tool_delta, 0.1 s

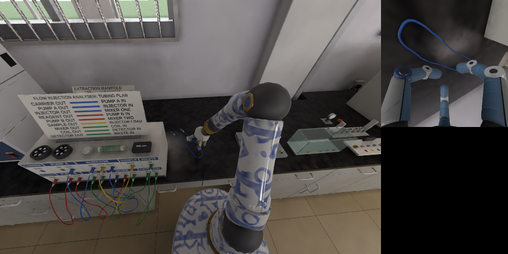R 29 672 520, -35 88 32, -64 -47 61, 39, tips 0 -15 132, 30 17 138, -29 17 137. Base. Head -5 47. Camera 748, 0 73 68, 100 0 0

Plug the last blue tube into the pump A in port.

R485539524498499500495t500492500i492495495m508495495 B500500500
